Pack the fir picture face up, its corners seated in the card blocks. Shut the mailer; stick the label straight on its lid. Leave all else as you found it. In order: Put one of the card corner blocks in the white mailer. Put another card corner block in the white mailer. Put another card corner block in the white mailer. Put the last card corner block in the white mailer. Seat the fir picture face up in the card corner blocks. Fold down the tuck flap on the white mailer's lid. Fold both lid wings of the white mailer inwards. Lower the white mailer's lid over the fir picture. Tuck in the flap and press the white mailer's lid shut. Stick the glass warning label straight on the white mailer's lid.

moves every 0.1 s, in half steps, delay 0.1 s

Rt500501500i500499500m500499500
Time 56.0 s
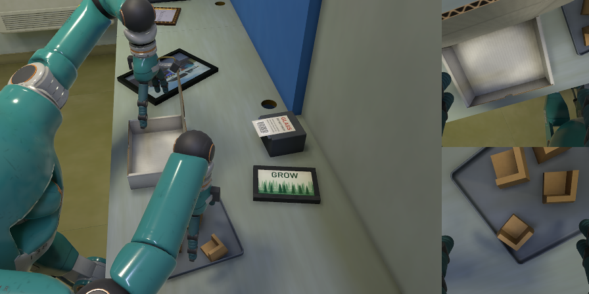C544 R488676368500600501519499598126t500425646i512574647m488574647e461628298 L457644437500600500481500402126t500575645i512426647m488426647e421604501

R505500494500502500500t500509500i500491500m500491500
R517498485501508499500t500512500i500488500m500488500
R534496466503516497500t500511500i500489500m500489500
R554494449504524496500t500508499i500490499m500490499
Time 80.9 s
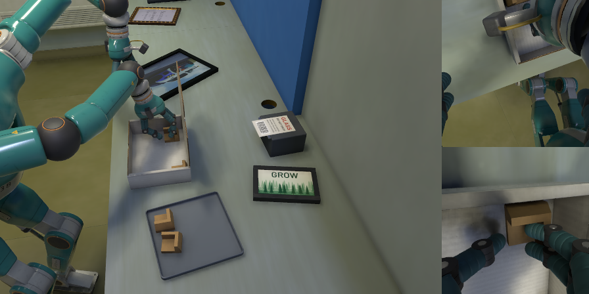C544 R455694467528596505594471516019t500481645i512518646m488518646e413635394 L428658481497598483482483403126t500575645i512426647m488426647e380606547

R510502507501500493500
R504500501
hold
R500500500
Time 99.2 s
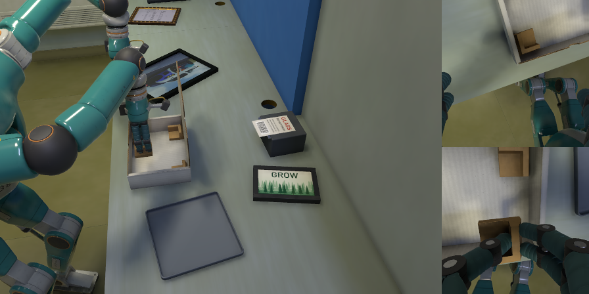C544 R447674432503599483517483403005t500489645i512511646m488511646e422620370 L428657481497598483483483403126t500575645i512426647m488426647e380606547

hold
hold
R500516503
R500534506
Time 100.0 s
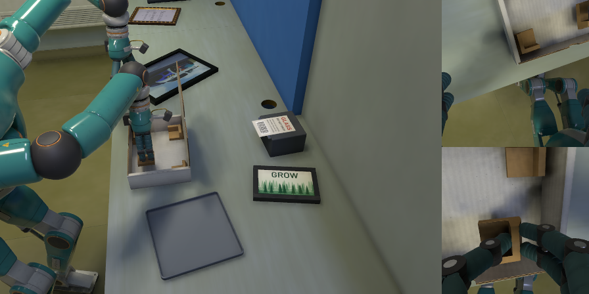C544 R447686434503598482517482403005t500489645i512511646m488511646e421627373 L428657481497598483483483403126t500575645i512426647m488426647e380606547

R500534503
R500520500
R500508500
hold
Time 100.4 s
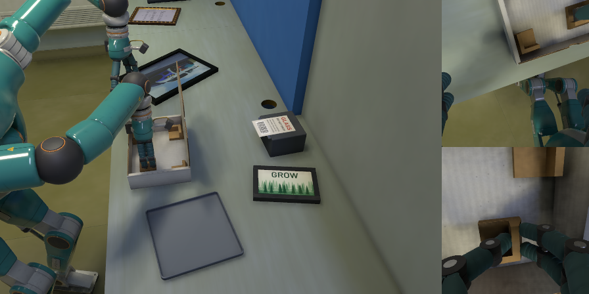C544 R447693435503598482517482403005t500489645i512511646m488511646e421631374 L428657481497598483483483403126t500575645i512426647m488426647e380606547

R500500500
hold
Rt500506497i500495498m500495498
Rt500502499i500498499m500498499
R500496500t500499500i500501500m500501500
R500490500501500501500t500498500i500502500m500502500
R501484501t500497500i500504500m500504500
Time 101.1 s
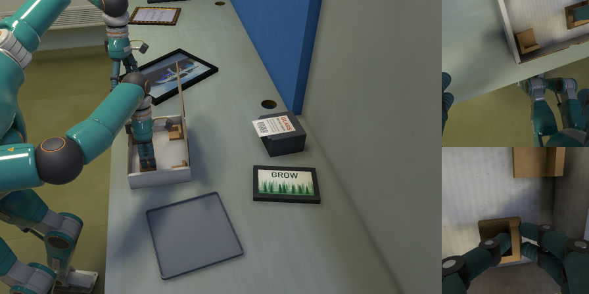C544 R447692435503598483517482403007t500488645i512512646m488512646e421631374 L428657481497598483483483403126t500575645i512426647m488426647e380606547

R502476510503500500500t500496500i500505500m500505500
R502472524504500501500t500495500e496478516
R503486544507500501500i500503500m500503500
R503508555510500501500t500497500m500502500
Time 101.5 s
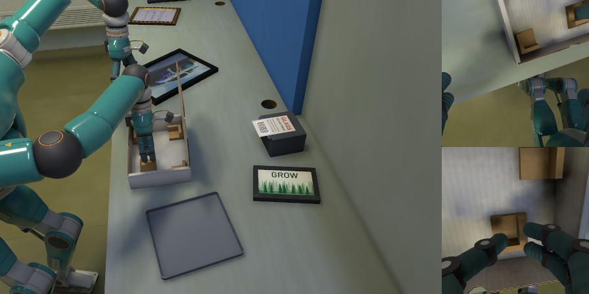C544 R448688437502599485517485403015t500484645i512516646m488516646e420628376 L428658481497598483483483403126t500575645i512426647m488426647e380606547

R501524537i500501500
R500532511
R495526490493500499500
R491512478486500498500
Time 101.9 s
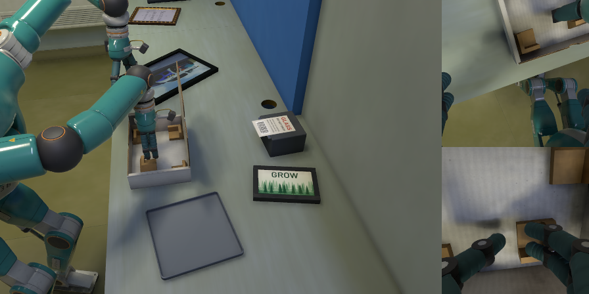C544 R448692444501599488517488402020t500481645i512518646m488518646e418631382 L428657481497598483483483403126t500575645i512426647m488426647e380606547

R486506471481500496500
R488504466481500496500
R487504464481500496500
R487502464481500496500
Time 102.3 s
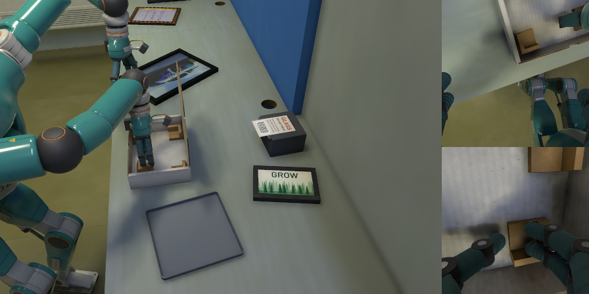C544 R445694437504597475516475405020t500481645i512518646m488518646e419631381 L428657481497598483483483403126t500575645i512426647m488426647e380606547

R489502471483500498500
R492502479487500499500
R497500489
hold
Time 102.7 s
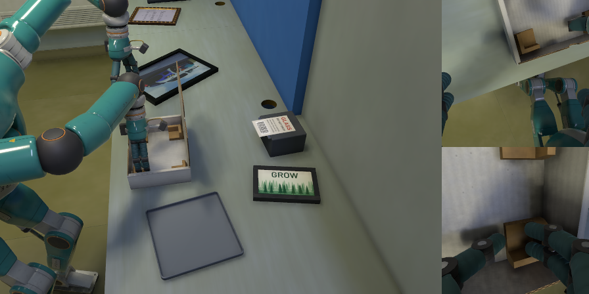C544 R443694431506594465516465408020t500481645i512518646m488518646e419631380 L428657481497598483483483403126t500575645i512426647m488426647e380606547

R500500500
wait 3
R500492503503500500500t500491500i500509500m500509500
R502480507507500501500t500483500i500517500m500517500e503482494
R506460514514500502500t500476500i500525500m500524500
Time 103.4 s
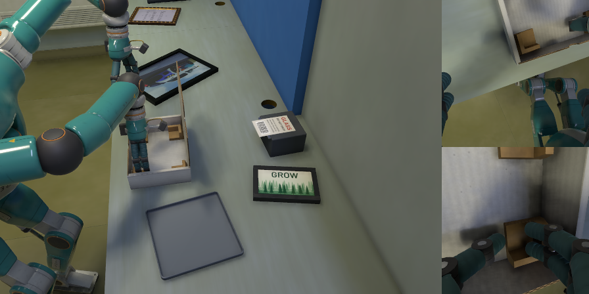C544 R443694432506594466516465408022t500480645i512519646m488519646e419631380 L428657481497598483483483403126t500575645i512426647m488426647e380606547

R508446518519500504500t500473500i500528500m500527500
R506438505521502504500t500475500i500529500m500529500
R508438486520506502500t500472500i500524500m500529500
R513452451516510501500t500477501i500525500m500525500
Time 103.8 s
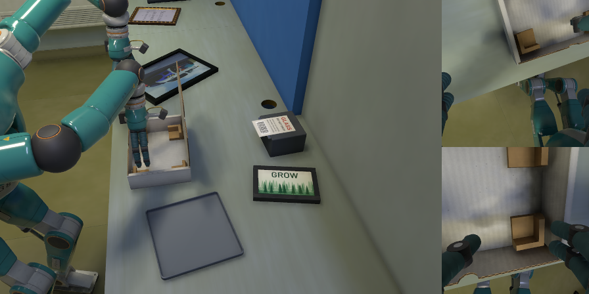C544 R445683434503597478516478404080t500451646i512548647m488548647e421625375 L428658481497598483483483403126t500575645i512426647m488426647e380606547

R517468423511514500500t500482499
R525478403507518498500t500492499i500511499m500508499e508490401
R532484396504520498500t500496499e500490398
R539486397504520498500
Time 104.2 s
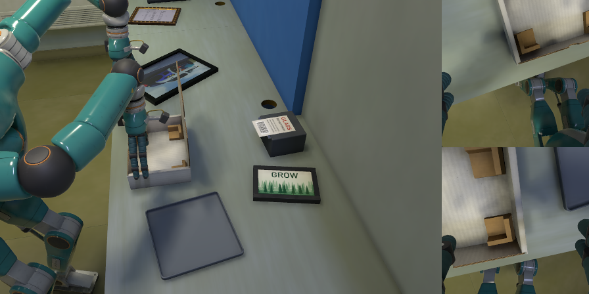C544 R449675420502599487506487401126t500427646i512573647m488573647e423622356 L428658481497598483483483403126t500575645i512426647m488426647e380606547

R548486399504520498500
R555488401503522500500
R561490403503522500500
R561492403504524498500
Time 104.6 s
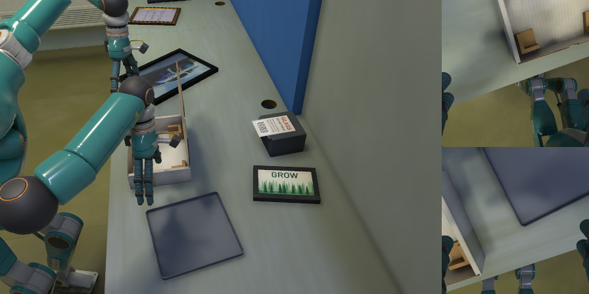C544 R459672398501599490490490401126t500425645i512574646m488574647e421622338 L428657481497598483483483403126t500575645i512426647m488426647e380607547

R559494402504524498500
R558496398506526500500e484496455
R555498395506526500500e486494462
R547498394504526498500e483496462
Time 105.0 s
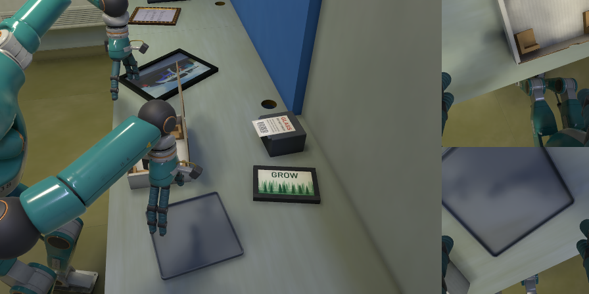C544 R472670376500600494472494404126t500425645i512574646m488574647e419622328 L428658481497598483483483403126t500575645i512426647m488426647e380607547

R543498395504524498500
R542502391503522500500
R543500395503520500500
R544500404503518500500
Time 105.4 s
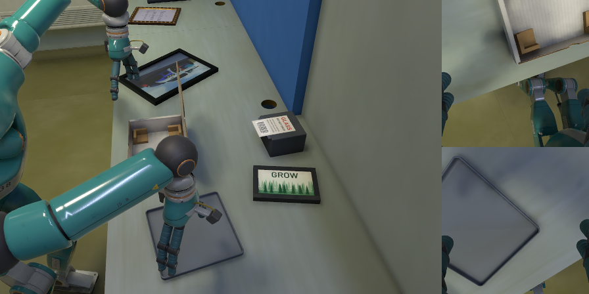C544 R482670353500600498455498411126t500425646i512574646m488574647e416621321 L428657481497598483483483403126t500575645i512426647m488426647e380606547

R540498417503516500500
R529498442501510499500
R520498464499506499500
R511500483
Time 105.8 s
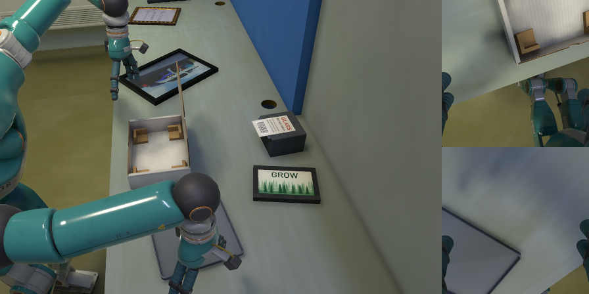C544 R491670335499600501445500416126t500425646i512574646m488574647e417621325 L428657481497598483483483403126t500575645i512426647m488426647e380606547

hold
R500500500500500500500
hold
hold
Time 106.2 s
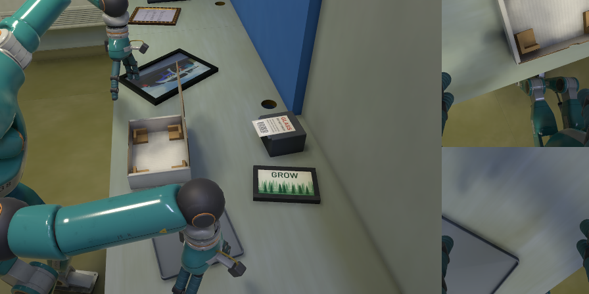C544 R492670333499600500444499417126t500425646i512574646m488574647e418620328 L428657481497598483483483403126t500575645i512426647m488426647e380606547

B501500501
B503499508
B508497520
B515495535
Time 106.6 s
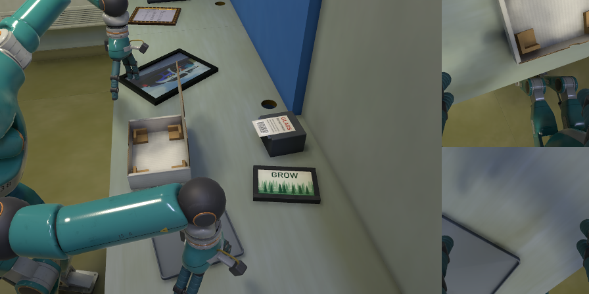C544 R493669334499600500445500417126t500425646i512574646m488574647e420620328 L428657482497598483484483403126t500575645i512426647m488426647e379606547

B521493548
B525492558
B527492566
B530492572
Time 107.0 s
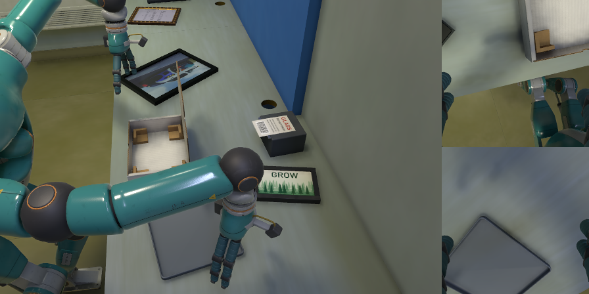C544 R511670353499600500457500410126t500425646i512574646m488574647e438620337 L426657490500598483497483402126t500575645i512426647m488426647e369606549

B531492574
B530492571
B528492566
B524492559
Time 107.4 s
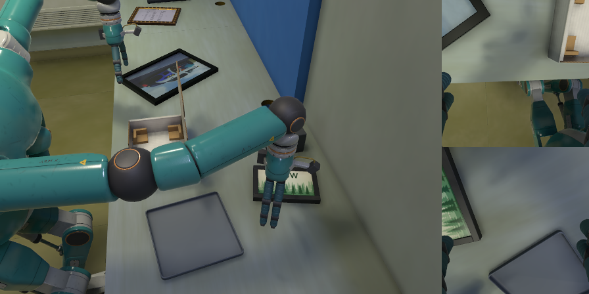C544 R533670389499600500477499403126t500425646i512574646m488574647e466620357 L420658504503598483518483403126t500575645i512426647m488426647e352606549

B520494549
B515496536
B509497522
hold
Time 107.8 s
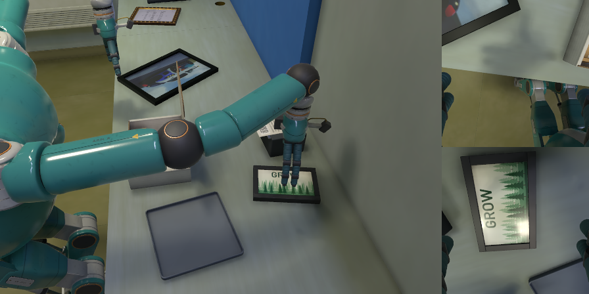C544 R543670416499600499492499400126t500425646i512574646m488574647e482620375 L414657513506598484533483407126t500575645i512426647m488426647e340606546

hold
hold
hold
hold
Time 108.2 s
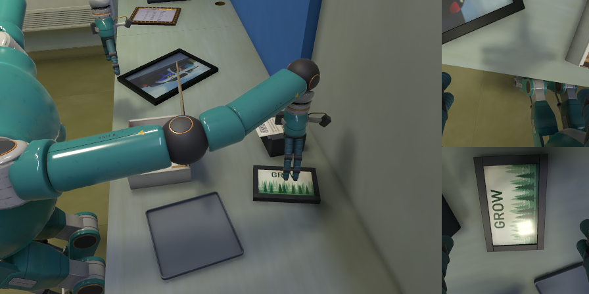C544 R544669418500600500494500400126t500425646i512574646m488574647e483620376 L413657513506598484534483408126t500575645i512426647m488426647e339606546

hold
hold
R500502500
R500506503
R502514504
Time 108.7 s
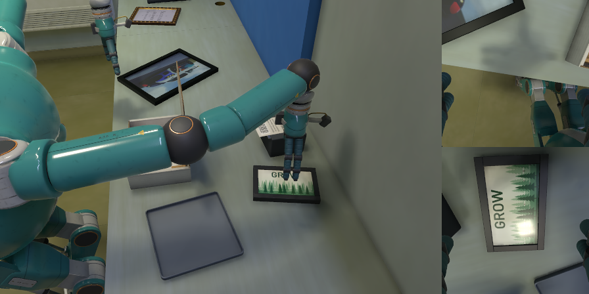C544 R544670418499600500494500400126t500425646i512574646m488574647e483620376 L413657513506598484534483408126t500575645i512426647m488426647e339606546

R502522504501500499500
R500532503
R500536500
R501530501
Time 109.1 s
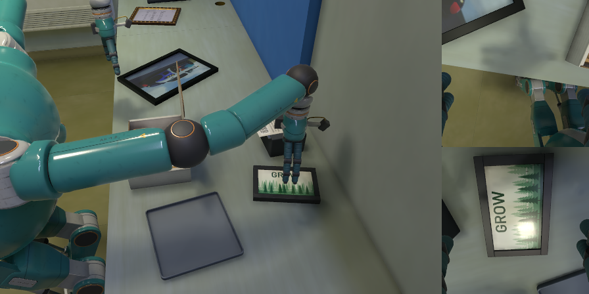C544 R544674419500600500494500400126t500425646i512574646m488574647e483623376 L413657513506598484534483408126t500575645i512426647m488426647e339606546

R501522501
R500510500
hold
hold
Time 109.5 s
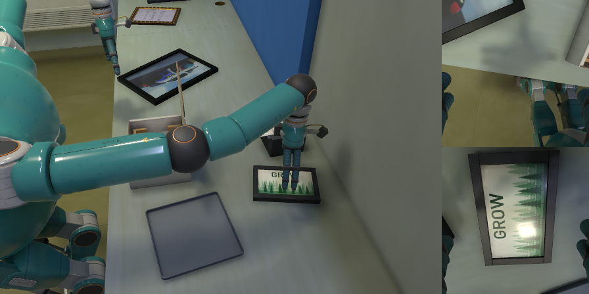C544 R544679419500600500494500400126t500425646i512574646m488574647e483626375 L413657513506598484534483408126t500575645i512426647m488426647e339606546

R500516500
R500532500
R499550501
R499558501
